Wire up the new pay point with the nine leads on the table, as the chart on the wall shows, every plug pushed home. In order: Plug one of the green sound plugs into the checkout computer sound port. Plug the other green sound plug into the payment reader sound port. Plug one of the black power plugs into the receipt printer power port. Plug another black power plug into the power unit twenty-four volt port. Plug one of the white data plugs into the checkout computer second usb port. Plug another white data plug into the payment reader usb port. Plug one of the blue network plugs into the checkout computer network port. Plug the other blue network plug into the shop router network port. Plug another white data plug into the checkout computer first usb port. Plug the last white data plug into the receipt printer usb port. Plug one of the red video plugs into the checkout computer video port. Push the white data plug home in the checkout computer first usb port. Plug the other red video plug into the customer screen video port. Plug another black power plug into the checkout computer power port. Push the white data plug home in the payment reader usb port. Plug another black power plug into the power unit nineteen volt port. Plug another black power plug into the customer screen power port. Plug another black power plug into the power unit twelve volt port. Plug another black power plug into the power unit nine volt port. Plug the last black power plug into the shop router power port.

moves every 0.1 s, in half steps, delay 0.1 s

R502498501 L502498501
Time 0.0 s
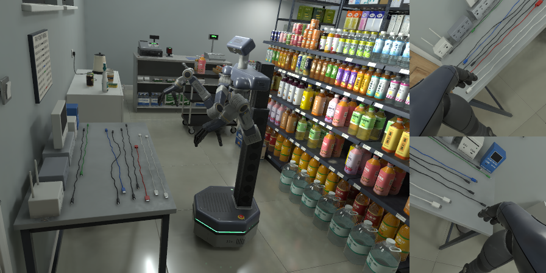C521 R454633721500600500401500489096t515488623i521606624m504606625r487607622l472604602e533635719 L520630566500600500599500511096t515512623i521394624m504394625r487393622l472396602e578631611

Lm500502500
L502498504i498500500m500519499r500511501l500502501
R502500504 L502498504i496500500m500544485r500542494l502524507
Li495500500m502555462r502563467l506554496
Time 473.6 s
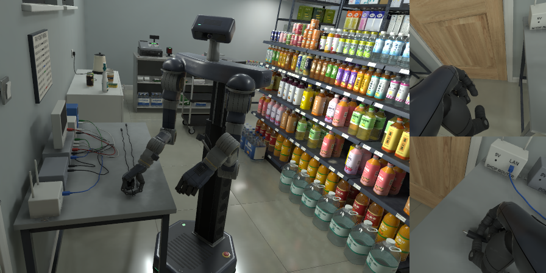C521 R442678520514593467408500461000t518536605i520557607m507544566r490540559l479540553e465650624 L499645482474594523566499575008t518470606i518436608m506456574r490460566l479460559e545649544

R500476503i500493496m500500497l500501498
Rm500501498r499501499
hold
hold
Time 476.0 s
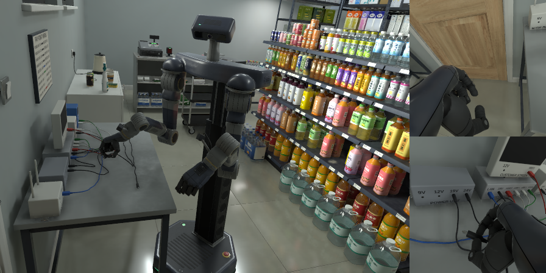C521 R399657562482594472410495543000t518536605i519557607m507545562r490544555l478542550e465650624 L499645482474594523566499575008t518470606i518436608m506456574r490460566l479460559e545649544

R437484563502538504500
R437482563502536504500t501507496m500500501
R436482565503536502500
R436482565503536502500
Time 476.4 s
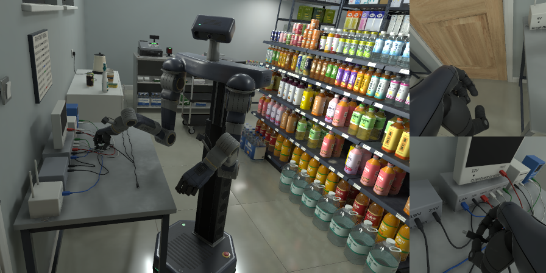C521 R385654576473594480426493567000t518536605i519557607m507545562r490543555l478542550e461649618 L499645482474594523566499575008t518470606i518436608m506456574r490460566l479460559e545649544

R436482562500536503500
R437482560500536503500
R442486557503536502500
R445494549503536502500
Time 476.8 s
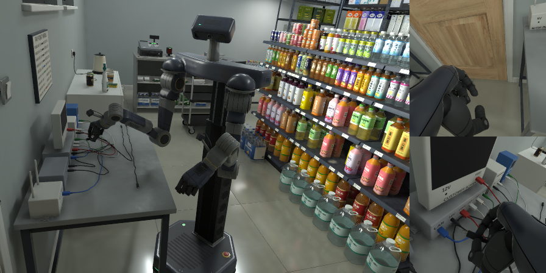C521 R370650590468594489447492584000t519536605i519557607m507545563r490543555l478542550e453647611 L499645482474594523566499575008t518470606i518436608m506456574r490460566l479460559e545649544

R453512531502536504500
R466528513502534504500
R483522503500522503500
hold
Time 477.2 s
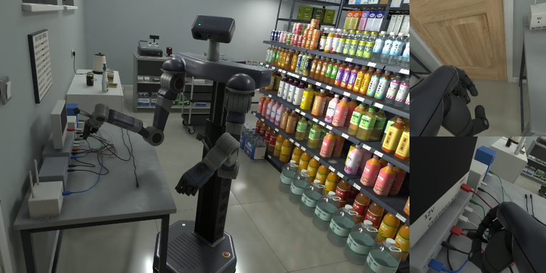C521 R361654596465594500470489595000t519536605i519557607m507545563r490543555l478542550e448644606 L499645482475594523566499575008t518470606i518436608m506456574r490460566l479460559e545649544

hold
hold
hold
hold
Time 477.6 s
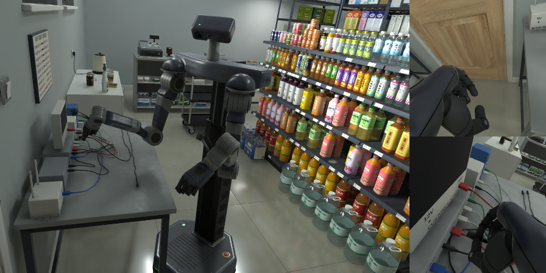C521 R361654596464593500471489595000t519536605i519557607m507545563r490543555l478542550e448644606 L499645482475594523566499575008t518470606i518436608m506456574r490460566l479460559e545649544

hold
R500500500
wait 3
R479504495501498498500
R457508488
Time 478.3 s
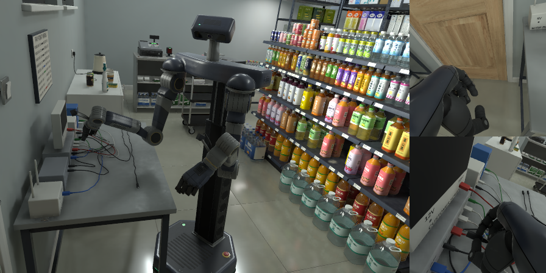C521 R360654595464593500471489595000t519536605i519557607m507545563r490543555l478542550e446643605 L499645482475594523566499575008t518470606i518436608m506456574r490460566l479460559e545649544

R451508487500498497500
R458504487498496499500t501509495i502491495
R467502491t501511494i502490494
R477500494t501510495
